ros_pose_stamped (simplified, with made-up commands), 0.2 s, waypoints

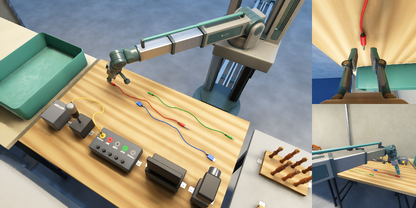R 642 -562 57, -4 -42 -91, 99 -10 0, 28. Base. Camera 1201 61 954, -49 -28 -83, -49 87 -1
pose: {position: {x: 0.6420, y: -0.5620, z: 0.0575}, orientation: {x: 0.725, y: 0.654, z: -0.161, w: 0.144}}
gripper: {position: 0.0277}
base: {forward: 0.0000, left: 0.0000, turn_left: 0.000}

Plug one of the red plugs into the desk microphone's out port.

pose: {position: {x: 0.6420, y: -0.5620, z: 0.0325}, orientation: {x: 0.725, y: 0.654, z: -0.161, w: 0.144}}
